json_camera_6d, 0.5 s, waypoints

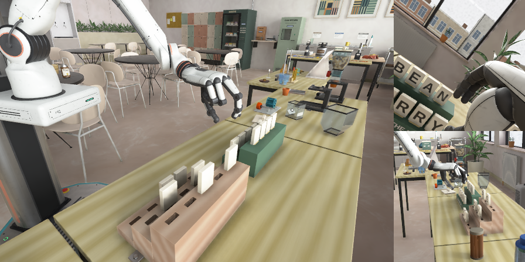R 95 -54 707, 34 93 13, 71 -17 -68, 60, tips 21 26 176, 34 107 178, 9 108 178, -14 58 93, -31 56 83. Base. Camera 418, 2 -90 -43
{"arm": {"position": [0.095, -0.054, 0.707], "rotation": [0.612, -0.325, 0.721, 0.714, -0.167, -0.680], "gripper": 0.060, "thumb": [0.021, 0.026, 0.176], "index": [0.034, 0.107, 0.178], "middle": [0.009, 0.108, 0.178], "ring": [-0.014, 0.058, 0.093], "little": [-0.031, 0.056, 0.083]}, "base": [0.000, 0.000, 0.000]}

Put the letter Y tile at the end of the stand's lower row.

{"arm": {"position": [0.059, -0.090, 0.719], "rotation": [0.606, -0.326, 0.726, 0.721, -0.160, -0.674], "gripper": 0.060, "thumb": [0.021, 0.025, 0.177], "index": [0.034, 0.107, 0.178], "middle": [0.009, 0.108, 0.178], "ring": [-0.014, 0.058, 0.093], "little": [-0.030, 0.056, 0.084]}, "base": [0.000, 0.000, 0.000]}
